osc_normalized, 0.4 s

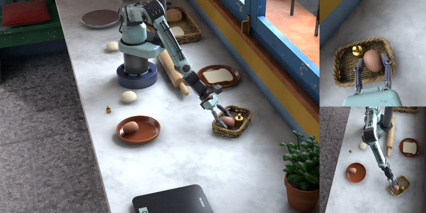R 155 478 32, 0 71 -71, 100 0 0, 44. Camera 1598 1101 1137, -71 -44 -55, -51 86 -4

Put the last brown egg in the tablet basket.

[0.000, 0.000, 0.000, 0.000, 0.000, 0.000, -0.24]
